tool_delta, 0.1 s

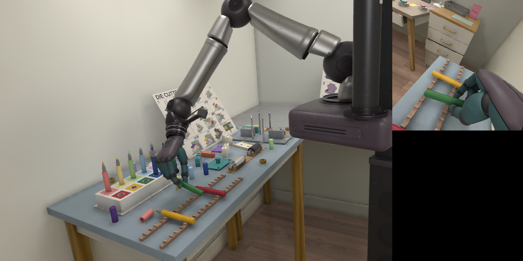R -82 347 791, 21 96 -21, -56 -6 -83, 4, tips 15 33 124, 16 59 125, 7 44 67, -10 40 59, -21 40 53. Base. Camera 420, -3 25 97, 99 11 0

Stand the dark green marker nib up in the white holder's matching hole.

R482498482500477498496t501511497i502490496m500500498r500501498l500501499
